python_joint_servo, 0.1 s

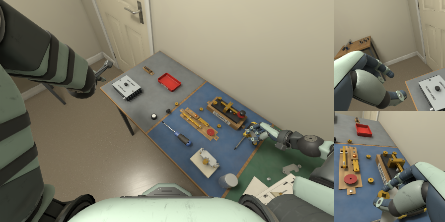R joints 116 40 -40 108 -69 1 -42, 375 -362 139, 0 52 -86, 100 4 3, 7, tips 14 24 105, 14 50 106, 6 38 53, -8 36 47. L joints 151 -7 -1 127 20 27 70, 541 262 329, 53 -19 -83, -56 -81 -18, 18, tips 13 -18 105, 13 -61 106, 6 -37 62, -9 -34 55. Torso joints 831. Base. Head 0 58. Camera 123 -2 747, 53 0 -85, 0 -100 0
right.servo_j([2.032, 0.706, -0.704, 1.889, -1.208, 0.011, -0.731])
right.gripper.move(0.007)
right.move_thumb(0.014, 0.024, 0.105)
right.move_index(0.014, 0.050, 0.106)
right.move_middle(0.006, 0.038, 0.053)
right.move_ring(-0.008, 0.036, 0.047)
left.servo_j([2.631, -0.114, -0.011, 2.222, 0.355, 0.467, 1.218])
left.gripper.move(0.018)
left.move_thumb(0.013, -0.018, 0.105)
left.move_index(0.013, -0.061, 0.106)
left.move_middle(0.006, -0.037, 0.062)
left.move_ring(-0.009, -0.034, 0.055)
torso.move(0.831)
base.move(0.000, 0.000, 0.000)
head.move(0.001, 1.013)

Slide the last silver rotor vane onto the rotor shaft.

right.servo_j([2.072, 0.634, -0.710, 2.043, -1.201, -0.041, -0.898])
right.gripper.move(0.000)
right.move_thumb(0.016, 0.036, 0.101)
right.move_index(0.015, 0.038, 0.101)
left.servo_j([2.633, -0.114, -0.012, 2.221, 0.354, 0.465, 1.216])
left.move_index(0.012, -0.061, 0.105)
torso.move(0.830)
head.move(-0.002, 1.011)
